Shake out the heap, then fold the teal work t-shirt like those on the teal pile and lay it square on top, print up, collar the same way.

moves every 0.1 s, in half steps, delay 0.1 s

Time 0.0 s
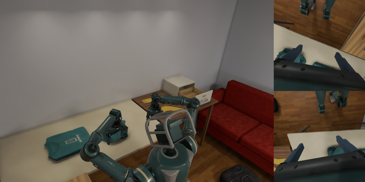C527 R542723546500600501428501430110e615681553 L473730498500600499428499430110e447686429

hold
B504498498
B513493493
B526486486
B538479479
B547474474
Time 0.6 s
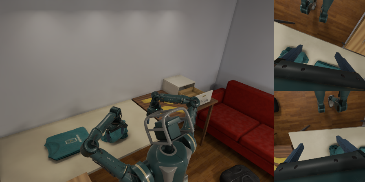C527 R543723557500600501426501433110e616681561 L472729511500600500426500433110e444686443

B552471471
B554470470
B551471472
B546474475
B537479479
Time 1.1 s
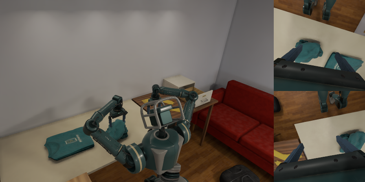C527 R547723589500600500419501441110e621681585 L473730551500600499419499441110e437686486

B526486485
B512494493
hold
hold
hold
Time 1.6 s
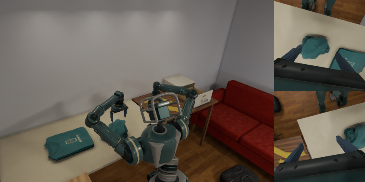C527 R549723596500600501418501443110e623681591 L473729560500600499418499443110e436686496

hold
hold
hold
L463506485502498501500
L426512470505494505500
L407516463507492504500
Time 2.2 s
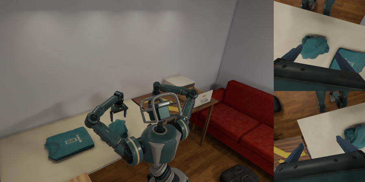C527 R549723596500600500418501443110e623681591 L468730558499600500419499442110e433688491

L410514464507494504500e469524432
L410514464506494507500e476524432
L409514462506492507500e478526435
L409514462505492505500e481530437
L410514464505494505500e484532440
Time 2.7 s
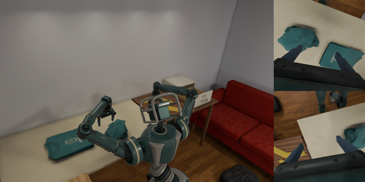C527 R549723596500600500418501443110e623681591 L444734549494600507423500437110e426695473

L410514464506494507500e489530443
L410514464506492507500e491530444
L410514464508492506500e494530448
L410514464506494507500e497528451
L410514464506494507500e499526457
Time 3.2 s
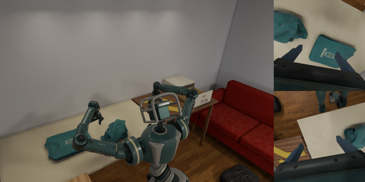C527 R549723596500600500418501443110e623681591 L420738539489599512426500432110e424704459

L416512467505492505500e500524463
L446508477
hold
L498500501501500502500
hold
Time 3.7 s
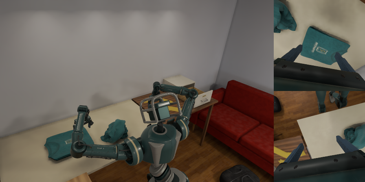C527 R549723596500600500418501443110e623681591 L406740533486598514429500429110e424707454

hold
R467514499502500501484
R432526495503500503500
R414532494505500503500
R415532494505500503500e428476509 L500500500
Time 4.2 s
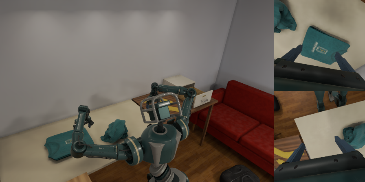C527 R540727595499600502418501443094e613679593 L406740533485598515429500429110e424707453

R418532495505500503500e427480505
R416530496503500505500e427486505
R416532496503500505500e424494504
R416532496505500505500e422496502
R418532495505500505500e421500500
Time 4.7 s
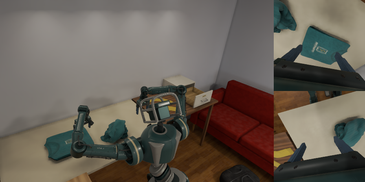C527 R518735594497600506418501443094e593675594 L406740533485598515429500429110e424707453

R415530494505500505500e423502498
R418530495e422506496
R418532495503500505500
R416532496505500505500
R418532495505500505500
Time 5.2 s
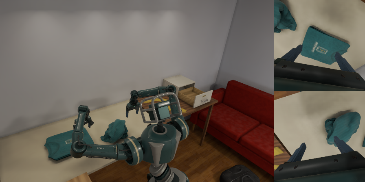C527 R496744593493599510418500443094e572677593 L406740533485598515429500429110e424707453

R431536498 L500500500
R444544500503500503500
R451548503503500503500
R452548500503500503500
R453546502503500503500e453524486
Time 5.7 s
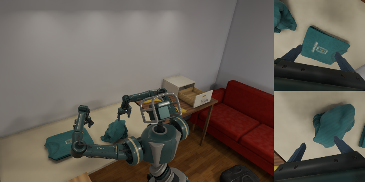C527 R480754592491599512418500443094e557685591 L406740533485598515429500429110e424707453

R455546502503500503500e455524485
R469544502502500501500
R486544504
R495544503
R497544503
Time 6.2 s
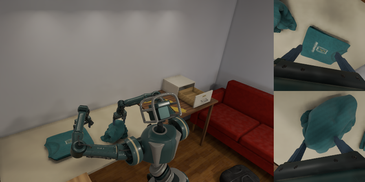C527 R472767593490599514418500443094e549691590 L406740533485598515429500429110e424707454

R496546501
R499544502
R499526502
R500510500
hold
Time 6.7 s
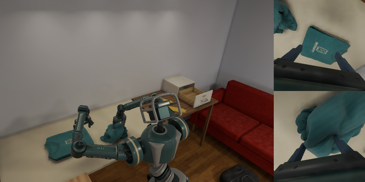C527 R471776593490599514418500443094e547695591 L406740533485598515429500429110e424707453

hold
hold
R500500500500500500490
R500500500500500500490
R500500500500500500490
R500500500500500500490
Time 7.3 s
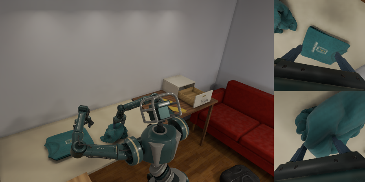C527 R471776593490599514418500443080e547695591 L406740533485598515429500429110e424707453

R501500502500500500490
R501500502500500500490
R500500500500500500490
R500502500500500500490
R500502500502500499490
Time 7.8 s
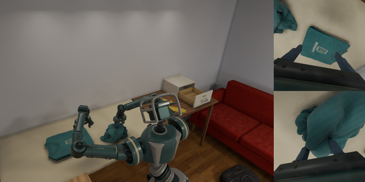C527 R471776593490599514418499443056e547695591 L406740533485598515429500429110e424707453

R500502500502500499490
R500500500500500500490
R500500500500500500490
R500500500500500500490
R500502500500500500490
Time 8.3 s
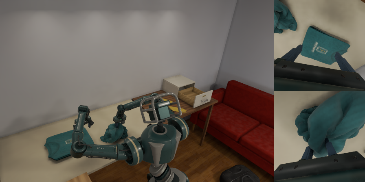C527 R471776593490598514418500443033e547695591 L406740533485598515429500429110e424707453

R500502500500500500490
R500502500500500500490
R500500500500500500490
R500500500500500500490
R501500502499502498491
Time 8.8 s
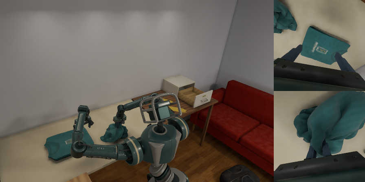C527 R471776593489598514418500443017e547695591 L406740533485598515429500429110e424707453

R501502502499502498492
R500502500500500500492
R500502500500500500492
R500500500500500500500
hold
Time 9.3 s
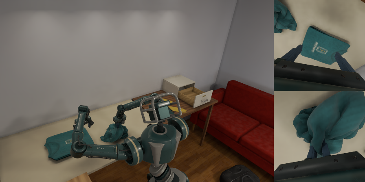C527 R471776593490598514418500443016e547695591 L406740533485598515429500429110e424707453

hold
hold
R501498502 L500496500
R501490502e499486498 L500488500e500488500
R500478500e499474498 L500478500e500476500
R500468500e499466498 L500470500e500466500
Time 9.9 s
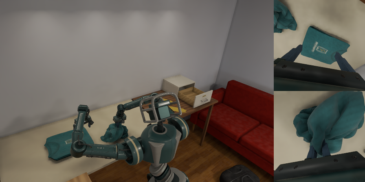C527 R471773593490598514418500443016e547692590 L406738533485598515429500429110e424704454

R500462500e500464500 L500462500e500464500
R500452500e502456499 L501452502e501458502
R500450500e502454499 L500450500e501456502
R500452500e502456499 L500452500e500456500
R500456500e501458502 L500458500e500458500
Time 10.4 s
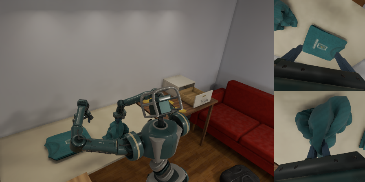C527 R471761593490598514418500443016e547681590 L406726533485598515429500429110e424694454

R500458500e501458502 L500458500e500458500
R500458500e500458500 L500458500e500458500
R500460500e500458500 L500460500e500460500
R499456498e500456500 L500460500e500458500
R499454498e500456500 L500456500e499454498
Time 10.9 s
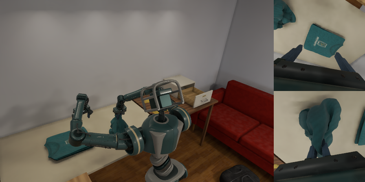C527 R471750593490598514418500443016e547670590 L406715533485598515429500429110e424682454

R500454500e500456500 L500454500e500454500
R500458500e500456500 L500456500e500456500
R500458500e500456500 L500458500e499458498
R500456500e500456500 L500458500e499456498
R500452500e502454499 L500454500e500454500
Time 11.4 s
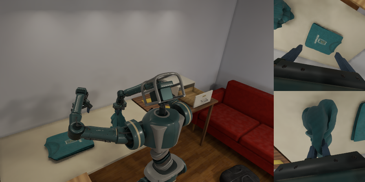C527 R471738593490598514418500443016e547658590 L406703533485598515429500429110e424670454

R500454500e502456499 L500454500e500456500
R500458500e502458501 L500458500e500458500
R500458500e501458502 L500458500e500458500
R500456500e500454500 L500456500e500456500
R500456500e500454500 L502456499e499456498
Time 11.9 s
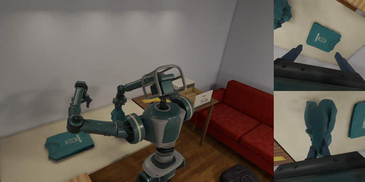C527 R471727593490598514418500443016e547647590 L406691533485598515429500429110e424659454

R500456500e500456500 L502458499e499456498
R499460498e501458502 L500462500e499458498
R500466500e498460501 L500468500e499460498
R500478500e500472500 L500478500e499472498
R500488500 L500490500e501484498
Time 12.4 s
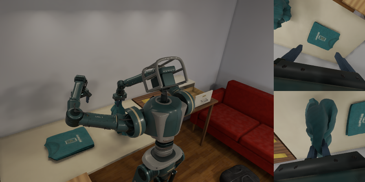C527 R471718593490598514418500443016e547636590 L406682533485598515429500429110e424648454

Le500498500
hold
L499498498
hold
hold
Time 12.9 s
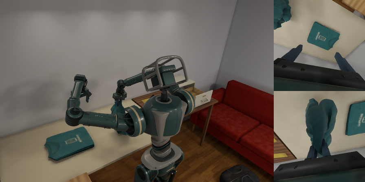C527 R471717593490598514418500443016e547636590 L406682533485598515429500429110e424648453

hold
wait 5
R511460503505500505500
R520422505513500509500
R526402505516500512500
R526404505515500510500
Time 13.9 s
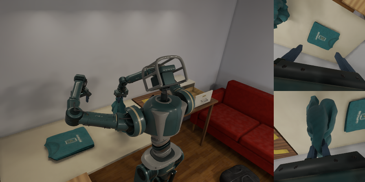C527 R474704594484596521418500443016e554627590 L406682533485598515429500429110e424648453

R525404510515500510500
R525406508515502508500e549444481
R524404506515500510500e550446476
R524404506515500510500e552452478
R527404507515500510500e553458480
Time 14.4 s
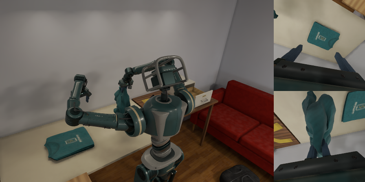C527 R481679596475590535418500443016e567612585 L406682533486598515429500429110e424648453

R525404508515500510500e550462478
R520408507518500512500e545466475
R516410506518500514500e541470475 L500500500
R514410505518502514500
R512410505520502513500
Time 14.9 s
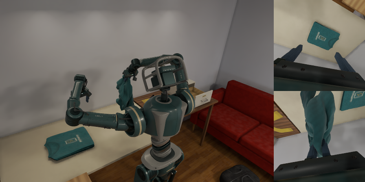C527 R486655598466581548418499443015e579604579 L406682533485598515429500429110e424648454

R512412505520500513500
R514410507520500513500
R514410507520500513500
R514410505520500513500e528492490
R514410505518500514500e525498500
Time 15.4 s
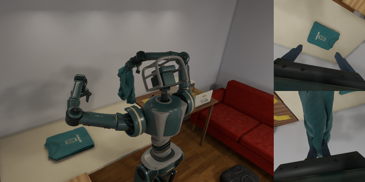C527 R489631600457566562418500443015e588600574 L406682533485598515429500429110e424648454

R514418505518500514500e519502507
R509448504513500509500e510504508
R502480501
R498498501
hold
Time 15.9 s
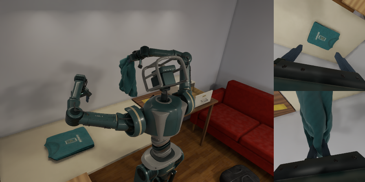C527 R491619600453557567418500443015e590600575 L406682533485598515429500429110e424648454

hold
hold
hold
hold
hold
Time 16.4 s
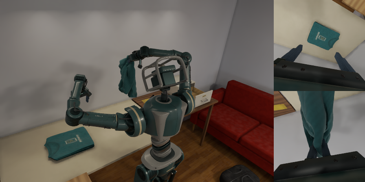C527 R491620600453558567418500443015e590600575 L406682533485598515429500429110e424648454

R501642496472500481500e485526537
R504738493452500467500e470548564
R501572502487500491500e493514519
R497354505528500519500e521470461
R506444490508500506500e509488487
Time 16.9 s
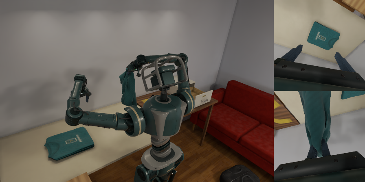C527 R491632601457565562418500443015e589602578 L406682534486598514429500429110e424648454

R509642487472500481500e478530541
R496554509492500494500e495510514
R493362512526500520500e521472461
R506448490506500507500e507490488
R510638483472500481500e477532539
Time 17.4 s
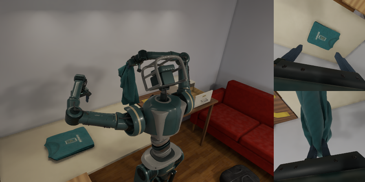C527 R492631599457566561418499443015e589602579 L407681533485598515429500429110e424648454

R498556509492500494500e493510512
R492364515528500519500e519472462
R504448493508500506500e505490488
R509642481472500481500e475532540
R498554507492500494500e493510512
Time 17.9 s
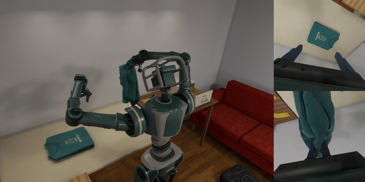C527 R492644598460572557418500443015e587605582 L407681532485598515429500429110e424648453

R492340517530500521500e521466455
R503306495536500526500
R508418485
hold
hold
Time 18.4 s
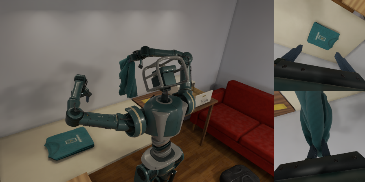C527 R491619600453557567418500443015e590600575 L406681533485598515429500429110e424648453

hold
hold
R501498496
hold
R497500503
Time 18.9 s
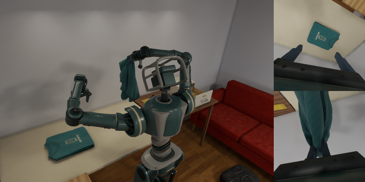C527 R491620600453557567418500443015e590600575 L406682533485598515429500429110e424648453

R498500501
hold
hold
hold
hold
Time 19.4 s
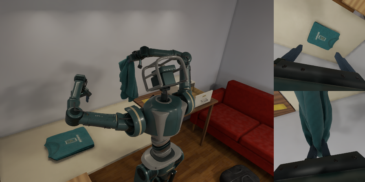C527 R491620600453557567418500443015e590600575 L406682533485598515429500429110e424648454

hold
hold
hold
hold
hold
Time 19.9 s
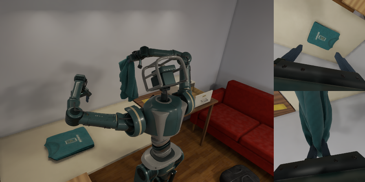C527 R491620600453557567418500443015e590600576 L406682533485598515429500429110e424648454

hold
hold
hold
hold
hold
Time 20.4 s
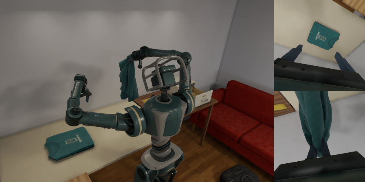C527 R491620600453557567418500443015e590600575 L406682533485598515429500429110e424648454

hold
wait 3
L509500502501494487500
L519500503502486477500
L524500504502482470500
L524500504502482470500
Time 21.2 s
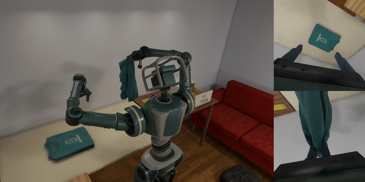C527 R491620600453557567418500443015e590600575 L409682534495599515434508425110e423648454

L522498506502482470500
L522498506502482470500
L522498506502482470500
L522498504502482470500
L522496504504482470500
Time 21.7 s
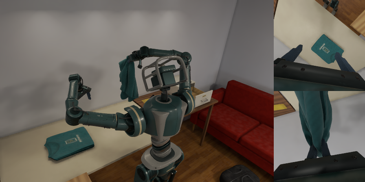C527 R491620600453557567418500443015e590600575 L415681535519596518453525416110e423650456

L522498504504482470500
L522498506502482470500
L522496506502482470500
L522496506502482470500
L520496507502482470500
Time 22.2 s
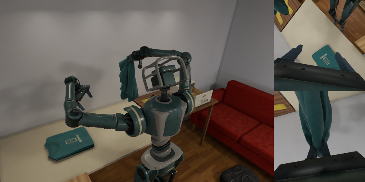C527 R491620600453557567418500443015e590600575 L421680537541588526477537410110e423652454

L520496507502482470500
L520494507504482470500
L520494507504482470500e504506482
L520494507502482470500
L520494507502482470500
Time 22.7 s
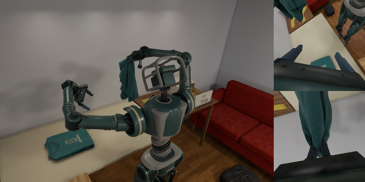C527 R491620600453558567418500443015e590601575 L426679539557573537503543410110e423655450

L519496507502482470500
L518494506502482470500
L518494506502482470500
L519494507504482470500
L517494508504482470500
